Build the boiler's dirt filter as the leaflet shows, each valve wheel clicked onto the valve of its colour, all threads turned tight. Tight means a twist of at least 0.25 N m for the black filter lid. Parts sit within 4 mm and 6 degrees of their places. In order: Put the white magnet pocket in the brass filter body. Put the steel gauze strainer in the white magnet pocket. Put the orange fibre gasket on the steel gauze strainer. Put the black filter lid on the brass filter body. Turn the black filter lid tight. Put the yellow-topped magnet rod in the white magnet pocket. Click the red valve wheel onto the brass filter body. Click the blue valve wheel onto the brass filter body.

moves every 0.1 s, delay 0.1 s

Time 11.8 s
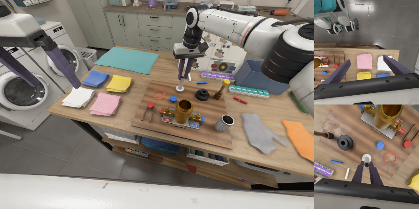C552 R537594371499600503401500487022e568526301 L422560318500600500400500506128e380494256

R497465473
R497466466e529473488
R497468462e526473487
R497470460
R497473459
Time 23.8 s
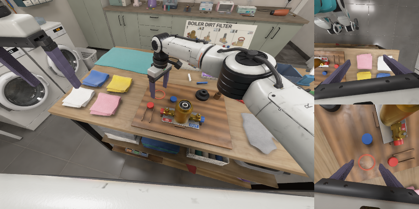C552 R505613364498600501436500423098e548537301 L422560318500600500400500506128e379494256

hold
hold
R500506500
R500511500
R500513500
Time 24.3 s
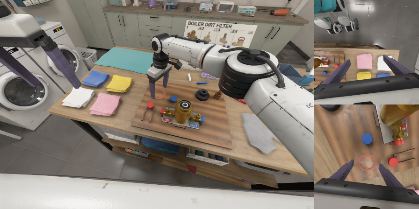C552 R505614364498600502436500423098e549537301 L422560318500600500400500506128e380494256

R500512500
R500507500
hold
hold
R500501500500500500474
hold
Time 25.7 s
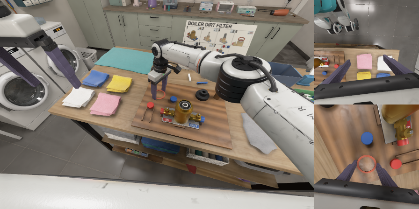C552 R505619364498600502436500423075e548540301 L422560318500600500400500506128e380494256

R501478499500493500500
R502473497500489500500e509481502 Le500500500
R505469493499486500500
R508467489499484500500
R510469484499483500500
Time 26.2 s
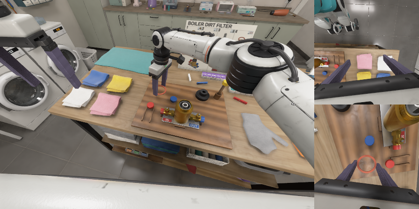C552 R506606362498600502449501414075e554532302 L422560318501600500400500506128e380494256

R513472480500483500500
R516476477499483500500
R517479474499483500500e533483495
R518482473499483500500e534484492
R519486471499483500500e534489491
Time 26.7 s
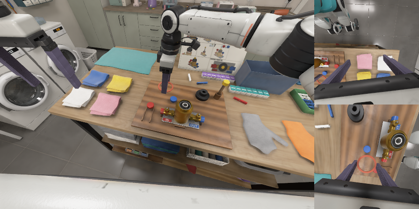C552 R514591351497600502480501402075e572521300 L422560318501600500400501506128e379494256

R520490470499483500500e532493491
R521492470499483500500e531496490
R521495470498483500500e529497489
R520498470499483500500
R518502472499484500500
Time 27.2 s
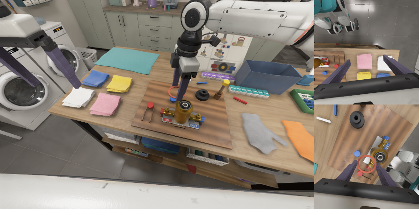C552 R525586334497600500513501401075e591517294 L422560318501600500400501506128e379494256

R516505476499487499500
R511507485499491499500
R505507493499494500500
R502505497
hold
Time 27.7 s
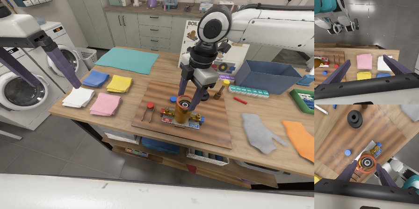C552 R532588324497600499535500406075e601518290 L422560318501600500400501506128e379495256

hold
hold
R499504500
R499508500
R500510500
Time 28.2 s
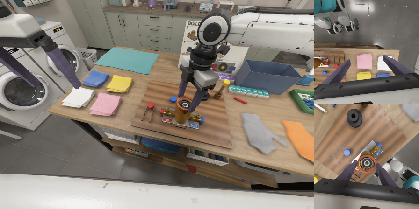C552 R532590323497600499535500406075e601519290 L422560318500600500400500506128e379494256

R500511500
R500511500
R500509500500500500513
R500505500
hold
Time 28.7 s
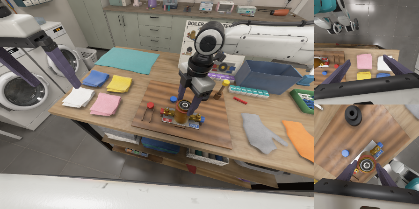C552 R532595323497600499535500406075e601522291 L422560318500600500400500506128e380494256

hold
hold
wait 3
R500493500
R500487500e500490498
R502482502500498500500
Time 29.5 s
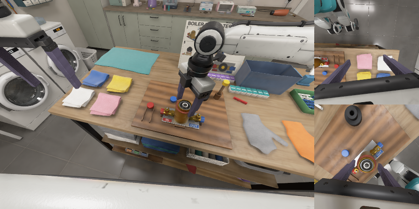C552 R532594323497600499535500406088e601522291 L422560318500600500400500506128e379494256

R506480506500496500478
R514488514500492500500
R522497522500488499500
R527504528501486499500
R529507530501485500500
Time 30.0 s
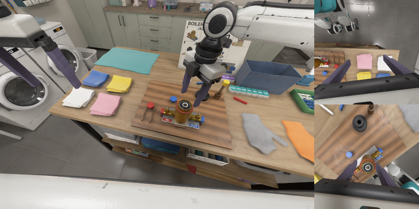C552 R538587329498600498546500411066e602519289 L422560318500600500400500506128e379494256

R529510530501484500500
R529512530501484499500e500506501
R529514530501484499500e498505502
R528514530501483499500
R527517528501483499500
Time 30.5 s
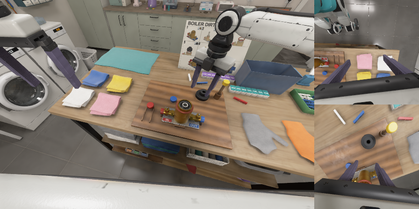C552 R554592346499600499571500429066e603523289 L422560318500600500400500506128e380494256

R526519527502485499500
R521520522502487499500
R516520516501488499500
R509516510501492500500
R504510505501495500500
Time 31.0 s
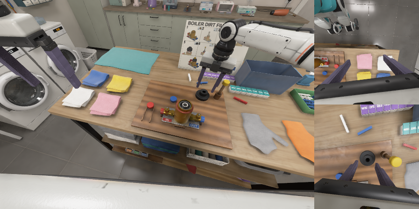C552 R567603359500600499588500452066e600530292 L422559318500600500400500506128e380494256

R501505501
hold
hold
hold
R500507500
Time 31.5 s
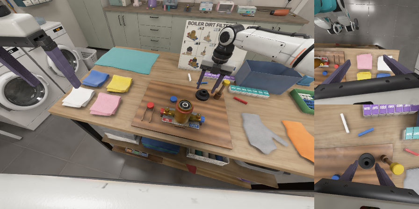C552 R568606360500600500590500456066e600532292 L422559318500600500400500506128e380494256

R500514500
R500515500
R500513500
R500508500
hold
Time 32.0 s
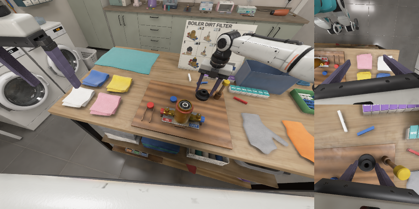C552 R568612360500600500590500456066e599535293 L422559318500600500400500506128e380494256

hold
R500500500500500500463
hold
hold
hold
hold
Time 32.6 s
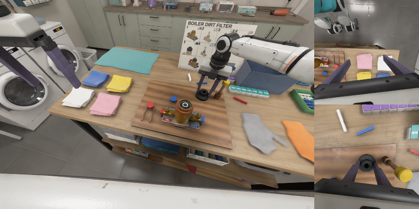C552 R568612360500600500590500456043e599535293 L422559318500600500400500506128e380494256

hold
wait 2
R500493500
R499485499500498500500e501490499
R498478498500494500500e502485498
R496473496500489500500
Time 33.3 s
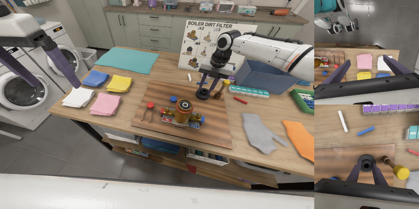C552 R568609360500600500590500457041e600533292 L422559318500600500400500506128e379494256

R492469492500485500500
R487468487500484500500
R483470482499483500500
R481473480499483500500
R479477479499483500500
